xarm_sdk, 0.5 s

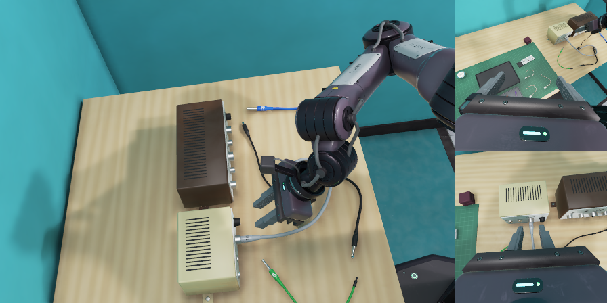R 314 -439 958, 46 -41 -79, -66 -75 1, 33. L 487 63 1147, 20 -71 -67, -96 -28 0, 110. Camera 580 -121 1787, -32 -47 -82, -71 70 -12
right.set_servo_cartesian([313.7, -438.9, 957.8, 179.5, -38.1, -41.0])
right.set_gripper_position(251)
left.set_servo_cartesian([486.7, 63.4, 1147.0, 179.7, -47.6, -73.5])
left.set_gripper_position(850)

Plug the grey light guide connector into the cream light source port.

right.set_servo_cartesian([315.4, -438.4, 957.3, 179.8, -37.9, -41.1])
left.set_servo_cartesian([487.8, 63.1, 1146.5, 179.6, -47.6, -73.5])
